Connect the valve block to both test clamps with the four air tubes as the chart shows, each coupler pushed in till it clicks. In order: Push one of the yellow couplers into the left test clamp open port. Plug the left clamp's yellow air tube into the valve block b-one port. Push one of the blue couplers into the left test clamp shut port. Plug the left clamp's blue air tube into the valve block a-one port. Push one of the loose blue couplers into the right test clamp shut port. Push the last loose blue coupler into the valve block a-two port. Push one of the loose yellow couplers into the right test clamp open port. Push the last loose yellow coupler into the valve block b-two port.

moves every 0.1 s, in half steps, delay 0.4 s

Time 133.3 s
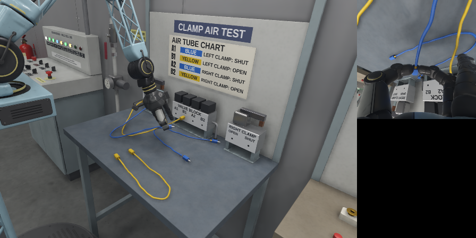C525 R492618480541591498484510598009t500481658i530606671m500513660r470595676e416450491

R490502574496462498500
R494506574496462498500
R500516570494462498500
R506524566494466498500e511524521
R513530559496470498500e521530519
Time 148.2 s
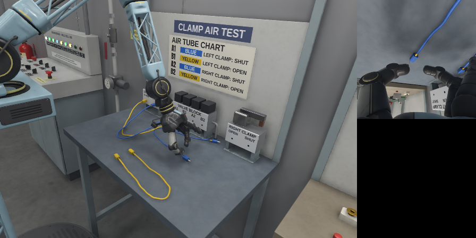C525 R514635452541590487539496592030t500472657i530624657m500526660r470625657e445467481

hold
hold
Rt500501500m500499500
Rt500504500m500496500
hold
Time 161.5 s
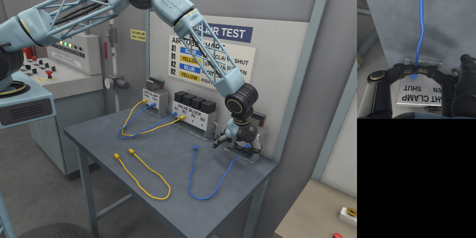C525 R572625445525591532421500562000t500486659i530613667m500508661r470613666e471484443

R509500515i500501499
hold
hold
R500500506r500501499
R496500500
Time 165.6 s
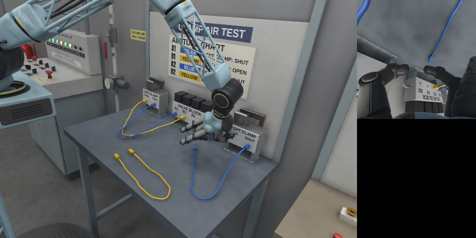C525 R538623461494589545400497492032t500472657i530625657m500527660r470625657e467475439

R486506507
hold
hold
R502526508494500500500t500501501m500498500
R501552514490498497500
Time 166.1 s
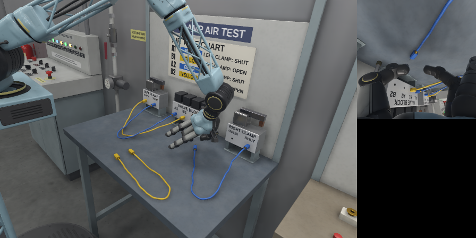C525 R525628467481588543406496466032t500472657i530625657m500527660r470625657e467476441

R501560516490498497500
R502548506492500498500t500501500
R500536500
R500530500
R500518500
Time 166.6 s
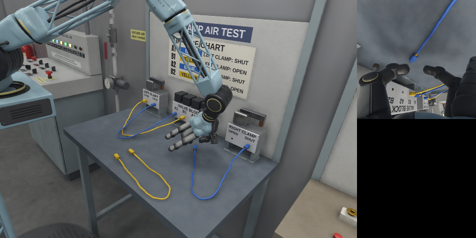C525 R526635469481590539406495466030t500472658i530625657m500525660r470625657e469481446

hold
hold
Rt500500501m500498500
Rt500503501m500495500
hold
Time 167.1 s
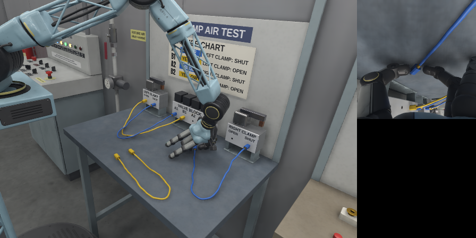C525 R526642470482591537406495466028t500474657i530625657m500525660r470625657e471485448

Rt500504501m500495500
Rt500503501m500495500
Rt500503501m500495500
Rt500503501m500495500
Rt500503500m500499500
Rt500501499i500499501m500496498r500498502
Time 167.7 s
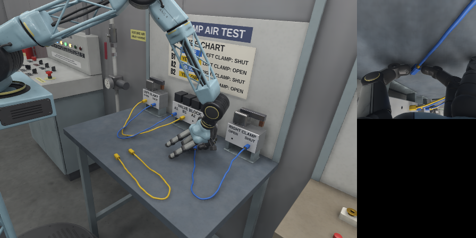C525 R526642470482591537406495466020t500476657i530625657m500519660r470625657e471485448

Rt500504498i500495504m500491495r500494505
Rt500507496i500492507m500486492r500493506
Rm500488494r500493506
Rt500509497i500493506m500488495r500492506
Ri500491507r500492506
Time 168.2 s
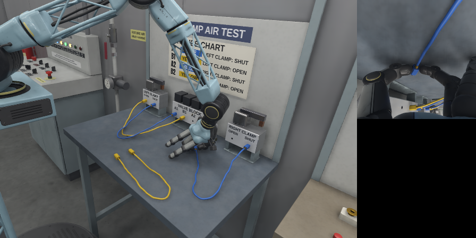C525 R526642470482591537406495466014t500478657i530625657m500516660r470624657e471485448

Ri500490508r500492506
R500500500t500511495i500492506m500485492r500492505
R500488502t500516492m500477486r500494504
R500472504502502498500t500517491i500492506m500475485r500498501
R495456512502514500500t500517490i500492506m500474484r500496502e480460493
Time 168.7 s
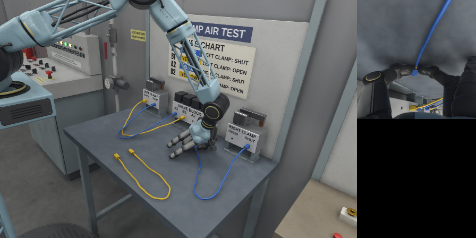C525 R526642469481591536406494466011t500479657i530622660m500513659r470612667e471485448

R489450517500526502500t500514492i500492505m500478487e474450501
R485452523498534506500t500511495i500492505m500483491r500494503e469450508
R484456527498538506500t500512493i500492505m500481489r500495503e469454514
R480464529500538506500t500514492i500492505m500478487r500495502
R478468529500538506500t500516491i500492505m500476485
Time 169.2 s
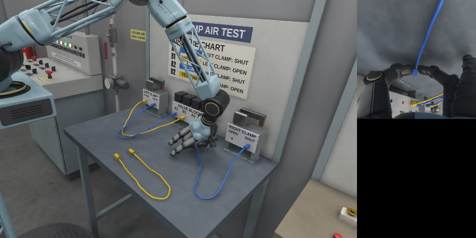C525 R525635471483591538404494472010t500480657i530613666m500513660r470605672e467478448

R472478530500538508500t500517490i500493504m500474483
R470486534500538508500r500497501
R464494534502538506500i500498501
R462498536502538506500i500499500
R466500538502538506500
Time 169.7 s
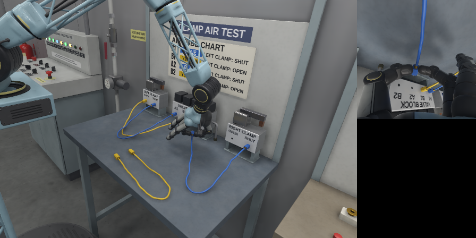C525 R521625478492591541401488506010t500480658i530601674m500513660r470597675e459468452

R474500543502538506500
R487502549502538506500i500497501
R499504552502534504500
R504504536502522502500
hold
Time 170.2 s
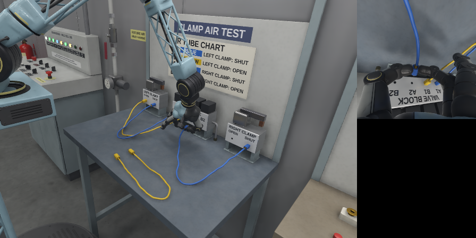C525 R512624488501590543410482540010t500480658i530597675m500513660r470595676e453462456

R502498498
Rt500514492i500498501m500478487r500498501
Rt500511494i500495502m500483491r500494502
R502500502t500508496m500487494r500495502
R510498507i500499500r500499501
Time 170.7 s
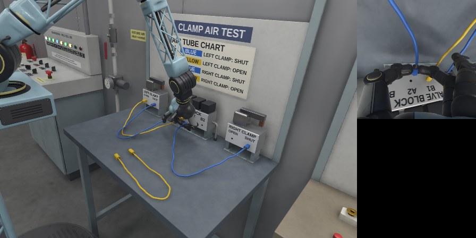C525 R512625496508590544420479557010t500480658i530595676m500513660r470595676e452462459

R517496515i500502499r500502499
R521496517498502500500e501506510
R521498517e501508510
R519498515
R513500515i500502499r500502500
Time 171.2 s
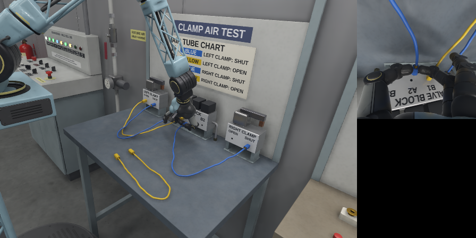C525 R513625497508589544420479556010t500480658i530591678m500513660r470591678e452462461

R511498513
R509500511
R508500508
R508498508
R508498508t500510494m500485492
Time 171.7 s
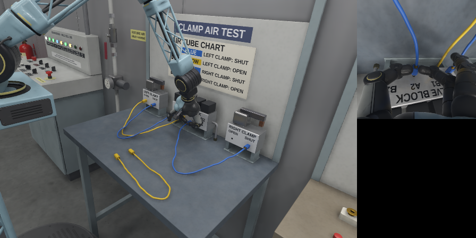C525 R518624501508590543421479557010t500480658i530593677m500513660r470594676e452464463

R508498508t500512493m500482490
R508498508t500514492m500480488
R509498511t500515491m500477486
R511500513t500516490m500475484
R511500513t500517490m500473482
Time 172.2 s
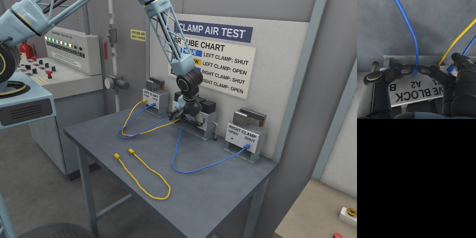C525 R519624502508590543421479557010t500480658i530594676m500514660r470595677e453465464

R513498515500498500500
R513496515500496500500t500516491r500499500
R513498515500494500500
R513498515500494500500
hold
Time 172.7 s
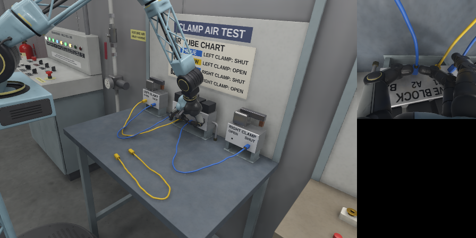C525 R520624502508590543421479557009t500481657i530594676m500514660r470595676e453465465

R513500517500496498500
hold
hold
R507500514500512500500
R503502514500522500500
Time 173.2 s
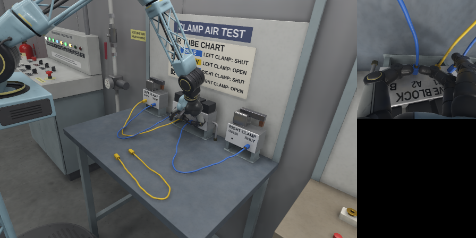C525 R520624502506590543419479555010t500481657i530594676m500514660r470594676e453466465

R503502514500518500500
hold
R509500517
R509498517
R509498517498506502500
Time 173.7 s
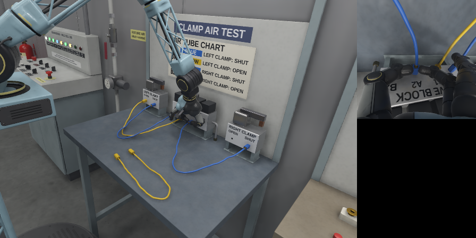C525 R520624502510590543422480559009t500481657i530594676m500514660r470595676e453465464

R511500517498500502500
R511500517500498502500
R511500517500498502500
R511500515498498502500
hold
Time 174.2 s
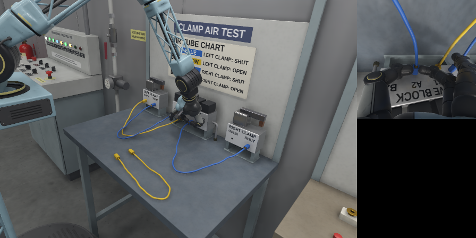C525 R520624503509589544421480558009t500481657i530594676m500514660r470595676e453465464

hold
R507500512
R506500508
R504500504
R500500502t500512493m500479487
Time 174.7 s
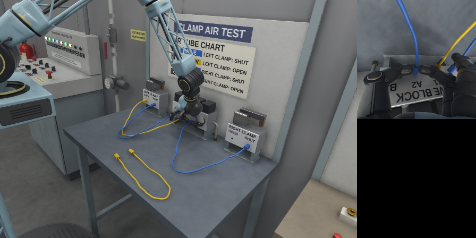C525 R520624503507590543420479556009t500481657i530594676m500514660r470595676e453466465

R500500502t500504498m500492497
Rt500499500m500499500
R502500502m500501500
Rt500499500
Rt500499500
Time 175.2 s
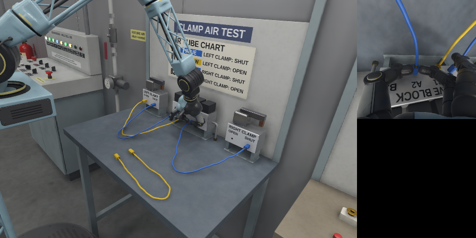C525 R520624502508590543420480556010t500481657i530594676m500514660r470595676e453465465

Rt500497500m500502499
Rt500492500i500510495m500508499r500509496
R500500500500500500500t500491500i500520489m500510499r500516491
Rt500495501i500520489r500527483
Rt500499500i500516490m500503500r500520486
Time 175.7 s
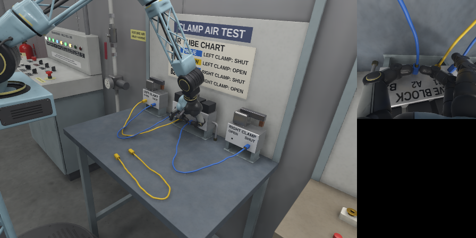C525 R520624503507590543420480556014t500479657i530594676m500517661r470595676e453466465

Rt500501501i500512491r500514489
Ri500509493
Rr500504497
Ri500503497
R492502494502504498500i500501499
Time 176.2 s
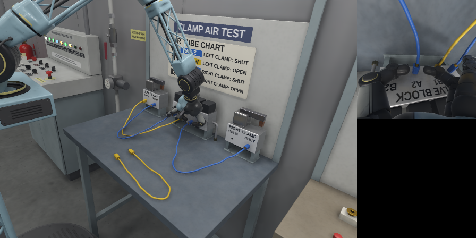C525 R520624503507590543420480556030t500472657i530618663m500525660r470621660e453466465

R487504487504508498500
R483504483504508498500i500501499
R485504485502508498500
R488502491
Re503496484
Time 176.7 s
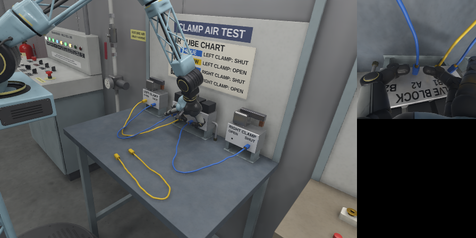C525 R519625501509589544421479558029t500473658i530624657m500525660r470625657e453465463

hold
Rt500502500m500499501
Rt500505500m500496501
Rm500495500
Rt500504500m500495500
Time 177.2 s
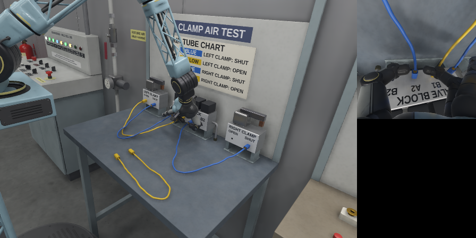C525 R517625499512589545423480561029t500473658i530624657m500525660r470625657e454463458

Rt500503500m500495500
Rt500503500m500495500
Rt500503500m500495500
Rt500504500m500495500
Rt500504500m500495500
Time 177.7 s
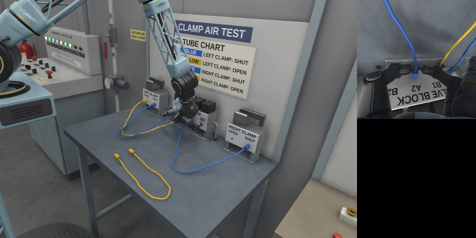C525 R517625499511589545423480560019t500478658i530624657m500520660r470625657e454463458

Rt500504499m500495500
Rt500504499m500495500
Rt500505499m500495500
Rm500495500
Rt500502498m500495497
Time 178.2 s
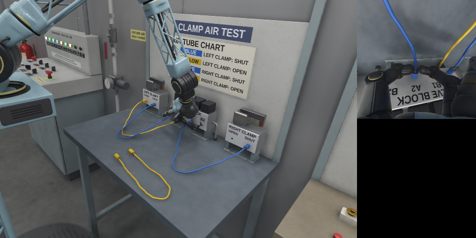C525 R517625499511589545423480560007t500482659i530624657m500512660r470625657e454463458

Rt500507496i500494505m500488493r500496503
Rt500511493i500493506m500482489r500492507
Ri500493506m500482489r500492507
Rt500511494i500492506r500492506
R500500500t500510494i500492506m500484490r500492506
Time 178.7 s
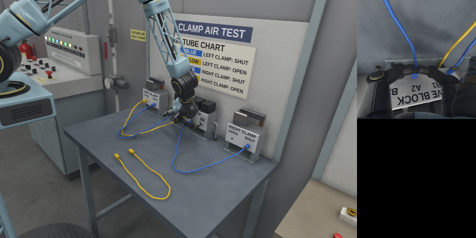C525 R517625499511589545423480560002t500484658i530624658m500509661r470624658e454463458

Rt500508496i500492506m500488493r500494504
Rt500505497i500492505m500491495r500494504
Rt500503498i500495503m500495497r500497502
R502498502i500499500m500494497r500499500
R502498506t500504498i500502498r500501499
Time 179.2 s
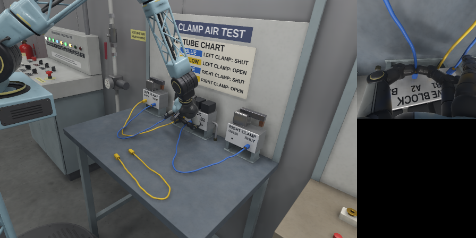C525 R517625499511589545423480560000t500485658i530612667m500508660r470612667e454463458

R502496508t500505498m500492496r500501499
R503496510i500501499r500500499
R505498510t500506497m500491495
R507500512i500501500m500490495
R509500513t500507497m500489494r500501500
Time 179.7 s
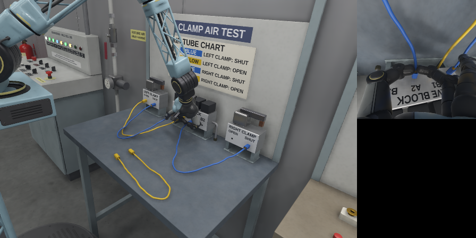C525 R517625500511589545423480560001t500485658i530608669m500509661r470609669e453463459

R509498515
Rt500507496m500488493r500501500
R506498508t500508496m500487493
Rm500486492
hold
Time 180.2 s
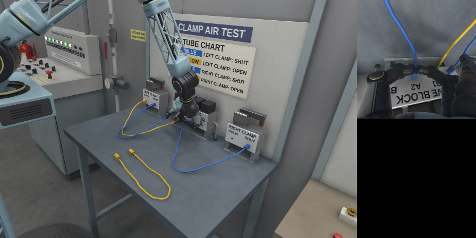C525 R518625501511589545423479561001t500485658i530610668m500509660r470610668e453464460

Rt500509495i500499500m500485491r500499501
R500498504
R496498500t500510494i500498501m500484490r500498501
R496498498m500483490r500497501
Rt500511494i500498502r500497501
Ri500498502m500482489r500498501
Rt500512493i500497502m500482488
Rr500499501
